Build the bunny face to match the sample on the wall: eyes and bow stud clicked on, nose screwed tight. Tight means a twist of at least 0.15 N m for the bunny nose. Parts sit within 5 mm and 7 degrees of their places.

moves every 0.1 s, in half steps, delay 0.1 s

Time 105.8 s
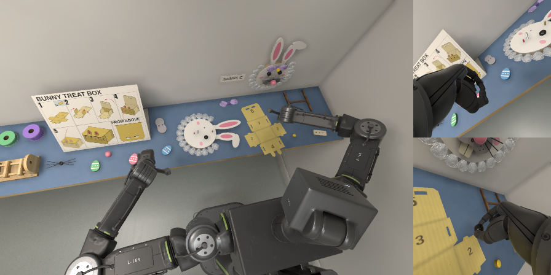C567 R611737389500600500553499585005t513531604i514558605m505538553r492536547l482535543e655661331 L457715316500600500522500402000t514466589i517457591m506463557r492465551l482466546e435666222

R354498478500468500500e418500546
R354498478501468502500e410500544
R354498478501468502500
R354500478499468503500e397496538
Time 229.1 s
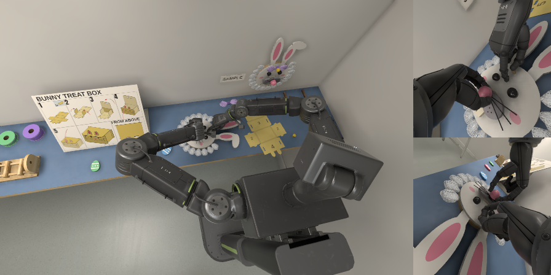C567 R530747374496600499401496485000t528566579i524592602m505534554r491531549l481531546e621676364 L505738366499600497480497402020t513477604i520445605m505444605r492466552l483467547e450659300

L497496502504606495500t501484495r500500498e508458509
L497496507505590497500m500511496r500500498l500499498
L500496507505584497500e497544502
Ri498485504 L500496504503600498500
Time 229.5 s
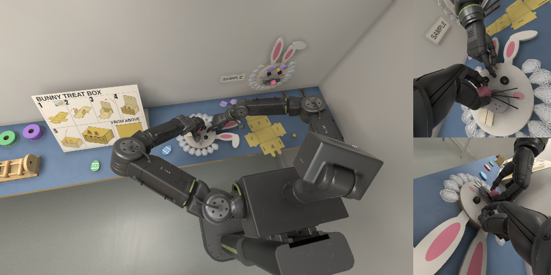C567 R530747374496600499401496485000t528566579i524593602m505534554r491531549l481531546e621676364 L504738366499600498434498425020t513476604i520445605m505443605r492467550l482467545e450654300

L499496503501622497500m500508497r500499499l500499499
L501496502500640496500
L504496502499648494500t498486496i498508498m500507498
L504496502497618492500t499494499i499504499m500503499
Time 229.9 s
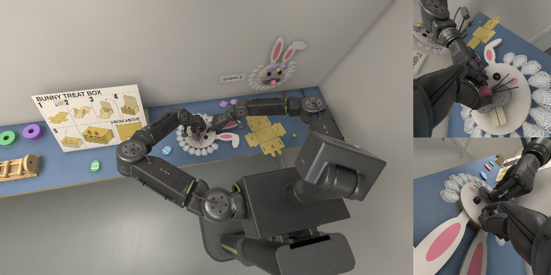C567 R530747374497600499401496485000t528566579i524592602m505534554r491531549l481531546e621676364 L504738366497600500401497484020t515477604i521445605m505444605r492466548l482466543e453666306

L504496502499574494500t500501500i501500500m499500500r500501501l500501501
Lt500501500i500499500m500499500
Lt499501500i500498500m500498500
Lt499501500i500498500m500497500
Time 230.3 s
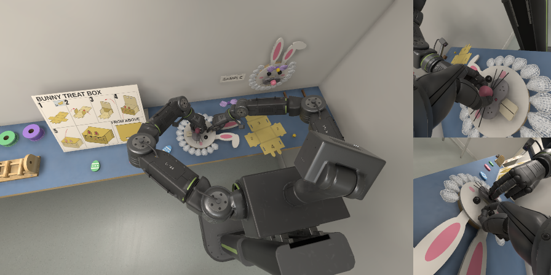C567 R530747374496600499401496485000t528566579i524592602m505534554r491531549l481531546e621676364 L504738367500600500403500525024t516479604i521443605m504443605r492467549l482466544e457669312

Lt499503500i500497500m500497500
hold
L502498499500498500500
L502500499500462500500t499501500i500499500m500499500r500500501l500500501
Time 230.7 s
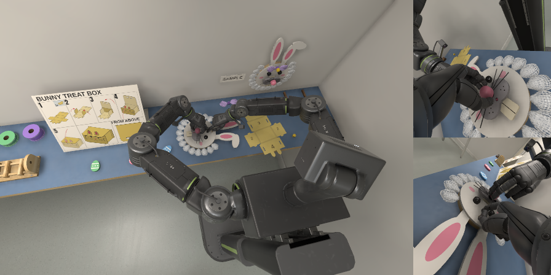C567 R530747374496600499401496485000t528566579i524592602m505534554r491531549l481531546e621676364 L504738367500600500403500526029t515482604i521441605m505440605r492467549l482467544e457669312

L502500499501418502500t498501500i499499500r500500502l500500503e462484451
L499500498501378502500i499498500m501499500r500499504
L499498498501358502500r500500504l500500501e454454430
L501496497501360497500r500500502l500500501
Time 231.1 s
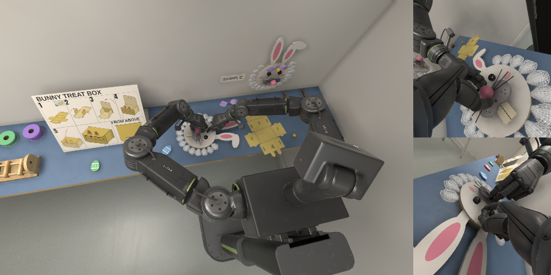C567 R530747374496600499401496485000t528566579i524592602m505534554r491531549l481531546e621677364 L504738367497600500401497485031t513483604i520439605m505439605r492466552l482467547e451665303

L505496497502376496500r499500503l501501503e477454460
L508496495503390493500r499500502l500500502e485490469
Re493502500 L511496495504390495500l501501502e483532466
L508498497503380498500l500500501e490560473
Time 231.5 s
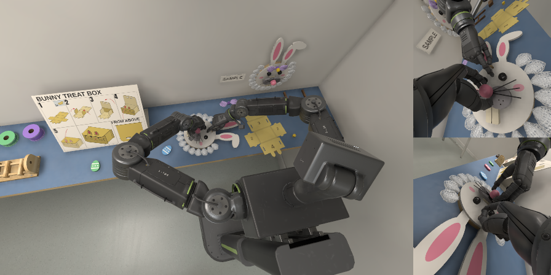C567 R530747374497600499401496485000t528566579i524592602m505534554r491531549l481531546e621676364 L504738366497600498428497431032t513483604i520438605m506439605r492467555l482467549e449660298

Ri499486503 L503494505506366499500e500560496
L498494508507352500500
L500494507508352502500e533536560
L501494506507360500500e546514582
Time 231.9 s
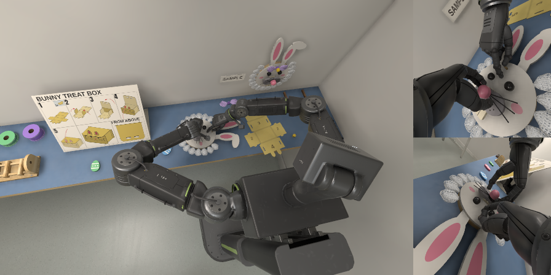C567 R530747374496600499401496485000t528566579i524592602m505534554r491531549l481531546e621677364 L504738366499600497485496401032t513483604i520438605m506438605r491467555l482467550e448669296

L505496504506374501500e565464608
L501496502504408502500e558444593
L498496501503444505500
hold
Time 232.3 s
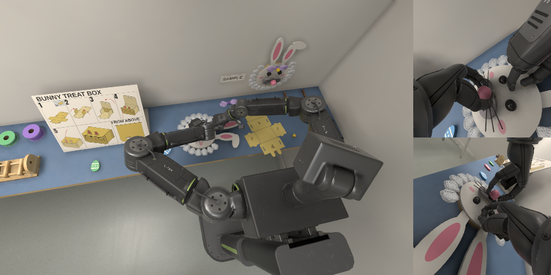C567 R530747374497600499401496485000t528566579i524592602m505534554r491531549l481531546e621677364 L505738367502600500552499414032t513483604i520438605m506439605r491467555l482467550e455667310

Ri498485504
hold
hold
L502500499498500501500t499498500i500502500m500502500
